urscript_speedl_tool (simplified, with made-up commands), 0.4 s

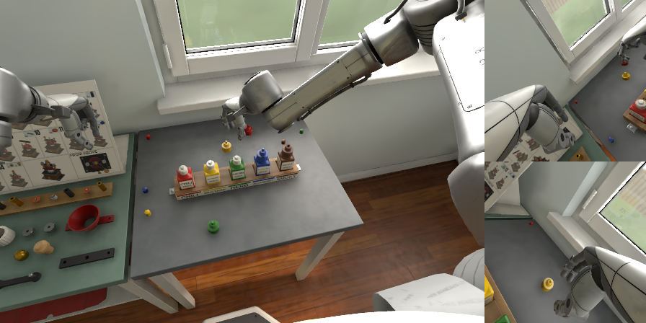R -24 537 557, 1 100 -1, -54 1 84, 44, tips 14 21 134, 25 81 135, 7 81 135, -11 43 71. L -357 406 398, 0 100 0, 2 0 -100, 13, tips 15 -30 134, 16 -71 135, 7 -47 80, -11 -44 71. Base. Head -13 51. Camera 656, 0 78 63, 100 0 0

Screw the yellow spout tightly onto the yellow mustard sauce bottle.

right: speedl(in_tool([0.010, 0.080, 0.101, 0.00, -0.02, -0.90]), a=5)
right: rq_move(146)
right: set_thumb([0.000, 0.000, 0.000])
right: set_index([0.000, 0.000, 0.000])
right: set_middle([0.000, 0.000, 0.000])
right: set_ring([0.000, 0.000, 0.000])
left: speedl(in_tool([-0.001, 0.000, 0.000, 0.00, 0.00, 0.00]), a=5)
left: rq_move(224)
left: set_thumb([0.000, 0.000, 0.000])
left: set_index([0.000, 0.000, 0.000])
left: set_middle([0.000, 0.000, 0.000])
left: set_ring([0.000, 0.000, 0.000])
set_base([0.000, 0.000, 0.000])
set_head([0.00, 0.00])
